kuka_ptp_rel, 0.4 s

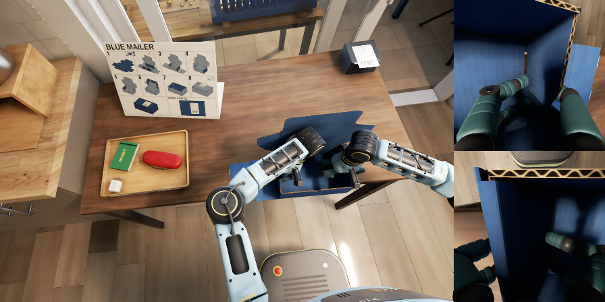R joints 62 30 -67 99 67 -100 -27, 464 -100 14, 0 0 -100, 3 100 0, 37, tips 18 -27 111, 19 27 111, -19 26 110, -19 -27 111. L joints 81 17 -91 79 79 -107 -27, 475 112 17, -13 37 -92, 2 93 37, 0, tips 19 8 130, 19 -6 130, -19 -3 127, -19 11 132. Torso joints 592. Base. Camera 228 236 859, 41 5 -91, -11 -99 -10

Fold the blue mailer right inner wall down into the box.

R: PTP_REL {A1 -0.16, A2 0.12, A3 -0.06, A4 0.04, A5 -0.12, A6 0.16, A7 -0.06}
R: GRIP(23.1)
R: SET_thumb({thumb_x 0.9, thumb_y 8.5, thumb_z -3.5})
R: SET_index({index_x 0.0, index_y -12.6, index_z -4.6})
R: SET_middle({middle_x 0.0, middle_y -12.3, middle_z -5.3})
R: SET_ring({ring_x 0.0, ring_y 11.0, ring_z -4.8})
L: PTP_REL {A1 0.13, A2 -0.05, A3 0.09, A4 -0.05, A5 0.08, A6 -0.14, A7 -0.03}
